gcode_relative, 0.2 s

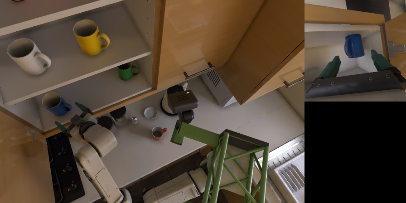R 309 637 613, 29 89 -35, -95 30 0, 94. Camera 149 246 1342, 41 12 -90, 33 -94 3

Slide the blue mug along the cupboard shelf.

G91 G1 X9.7 Y25.2 Z-1.5 A-0.9 B0.1 C1.9 S94.0
